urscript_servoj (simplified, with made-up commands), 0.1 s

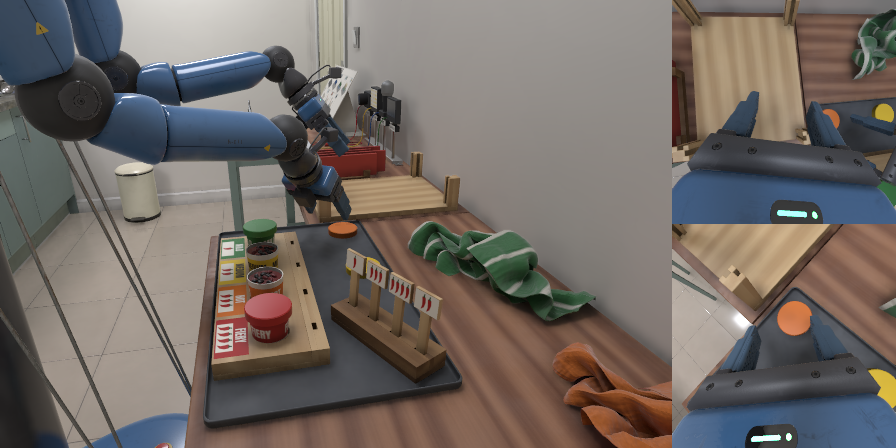R joints -32 8 71 18 -43 153, 505 104 68, 40 49 -77, 77 -64 -1, 70. L joints 12 1 97 18 -65 150, 569 255 160, 60 -16 -79, -26 -97 0, 67. Torso joints 845. Base. Camera 345 -754 400, 19 90 -39, 98 -21 -1
right: servoj([-0.5590, 0.1465, 1.2382, 0.3060, -0.7442, 2.6659])
right: rq_move(64)
left: servoj([0.2069, 0.0169, 1.7004, 0.3149, -1.1268, 2.6262])
left: rq_move(72)
set_torso([0.845])
set_base([0.000, 0.000, 0.0000])

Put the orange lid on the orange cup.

right: servoj([-0.5573, 0.2486, 1.0697, 0.3098, -0.6713, 2.6572])
left: servoj([0.2074, 0.0168, 1.6994, 0.3161, -1.1260, 2.6251])
set_base([0.000, 0.000, -0.0001])
